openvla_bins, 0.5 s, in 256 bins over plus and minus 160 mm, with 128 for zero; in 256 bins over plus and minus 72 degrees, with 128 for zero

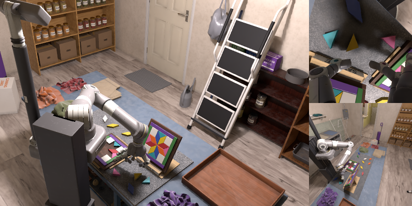R -120 378 1829, -13 80 58, -96 -26 14, 46, tips 0 -36 158, 30 124 157, 0 33 160, -30 124 157. Base. Camera 1435, 6 -82 -57

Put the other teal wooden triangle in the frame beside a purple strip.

184 176 92 125 162 151 77 128 128 128 128 128 128 128 128 128 128 128 128 128 128 128
